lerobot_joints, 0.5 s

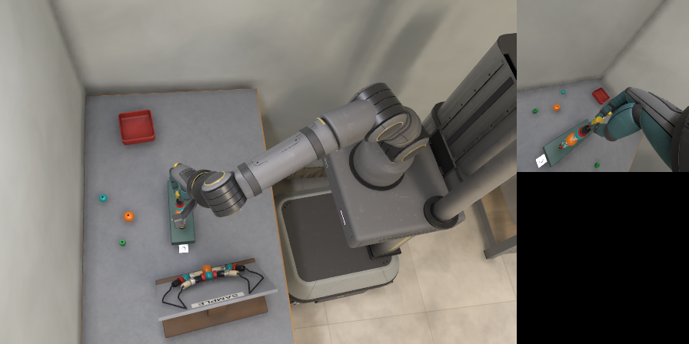R joints -17 30 0 75 141 -71 -76, 577 47 1009, 13 4 -99, 30 -95 0, 2, tips 12 29 104, 15 48 105, 6 38 53. Torso joints 510. Base. Camera 603 432 1959, -19 -38 -90, -97 22 11
{"j1.pos": -16.9, "j2.pos": 29.7, "j3.pos": -0.1, "j4.pos": 75.4, "j5.pos": 140.6, "j6.pos": -71.3, "j7.pos": -76.1, "grip.pos": 2, "thumb_x.pos": 12.0, "thumb_y.pos": 28.9, "thumb_z.pos": 104.1, "index_x.pos": 14.7, "index_y.pos": 48.1, "index_z.pos": 105.0, "middle_x.pos": 5.6, "middle_y.pos": 37.8, "middle_z.pos": 52.9, "t1.pos": 510.0, "forward.pos": 0.0, "left.pos": 0.0, "turn_left.pos": 0.0}

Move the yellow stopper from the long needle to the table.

{"j1.pos": -19.3, "j2.pos": 21.1, "j3.pos": 0.1, "j4.pos": 91.1, "j5.pos": 139.3, "j6.pos": -70.5, "j7.pos": -65.2, "grip.pos": 0, "thumb_x.pos": 16.2, "thumb_y.pos": 41.5, "thumb_z.pos": 99.8, "index_x.pos": 14.7, "index_y.pos": 37.6, "index_z.pos": 101.3, "middle_x.pos": 5.6, "middle_y.pos": 38.2, "middle_z.pos": 53.0, "t1.pos": 509.9, "forward.pos": 0.0, "left.pos": 0.1, "turn_left.pos": 0.0}
